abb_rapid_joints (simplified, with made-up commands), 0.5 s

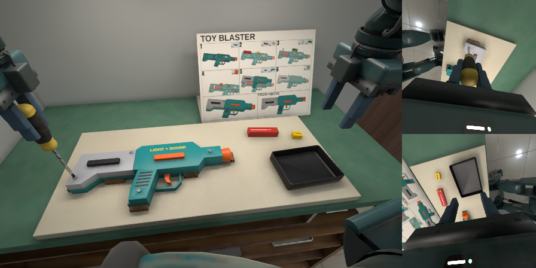R joints 109 87 -83 120 -76 112 -42, 316 -392 222, 0 -1 -100, -98 21 0, 52. L joints 120 39 -107 96 114 -90 135, 462 176 224, -1 -1 -100, 99 -14 -1, 29. Torso joints 346. Base. Head -19 43. Camera 107 -27 459, 69 -24 -68, -33 -95 0
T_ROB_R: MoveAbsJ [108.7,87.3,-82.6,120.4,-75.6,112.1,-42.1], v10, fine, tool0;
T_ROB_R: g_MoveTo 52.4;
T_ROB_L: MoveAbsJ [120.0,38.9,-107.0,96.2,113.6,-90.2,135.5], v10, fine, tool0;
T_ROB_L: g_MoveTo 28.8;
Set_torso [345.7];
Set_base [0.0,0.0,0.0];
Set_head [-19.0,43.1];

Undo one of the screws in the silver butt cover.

T_ROB_L: MoveAbsJ [119.7,38.8,-105.9,95.7,113.4,-91.6,129.3], v10, fine, tool0;
T_ROB_L: g_MoveTo 0.4;
Set_base [-0.1,0.1,0.0];
